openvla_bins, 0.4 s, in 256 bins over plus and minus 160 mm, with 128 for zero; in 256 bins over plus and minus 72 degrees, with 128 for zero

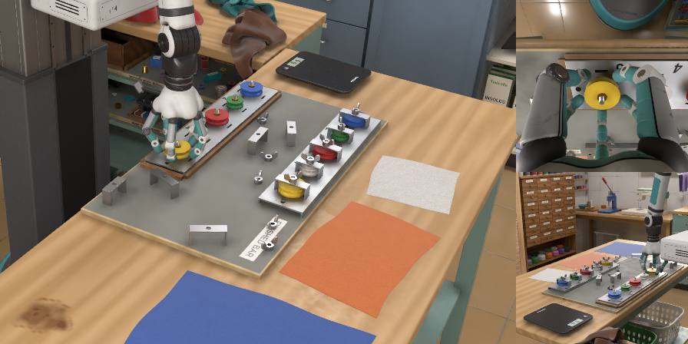R -174 -54 1861, -7 85 53, 99 -3 17, 63, tips 0 -40 147, 37 -12 146, 23 32 146, -23 32 146, -38 -12 146. Camera 997, 7 -85 -53

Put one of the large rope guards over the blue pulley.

130 114 116 127 130 129 111 128 125 128 131 127 128 130 130 128 126 130 128 125 127 128
